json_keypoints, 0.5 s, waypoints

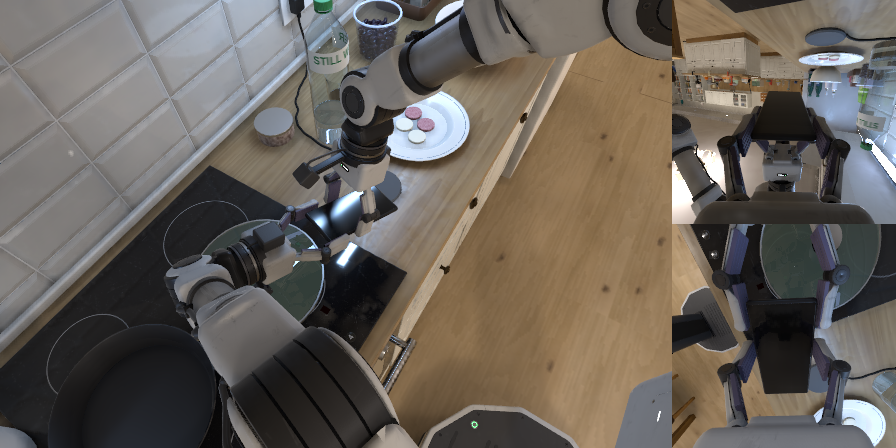R 590 -151 169, 7 23 -97, 94 -33 -1, 71. L 604 -112 173, -32 -91 -26, 94 -33 0, 71. Camera 373 155 729, 33 -42 -85, -83 -55 -5
{"right": {"points": [581.7, -178.5, 285.6, 547.1, -135.6, 169.6, 633.4, -165.7, 168.8]}, "left": {"points": [642.5, -3.2, 203.9, 646.6, -127.7, 173.1, 560.6, -97.2, 173.4]}}

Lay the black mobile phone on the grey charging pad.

{"right": {"points": [581.3, -178.5, 285.4, 552.4, -137.5, 169.4, 627.6, -163.7, 168.7]}, "left": {"points": [643.4, -2.7, 203.9, 659.1, -131.4, 173.0, 549.8, -92.6, 173.4]}}
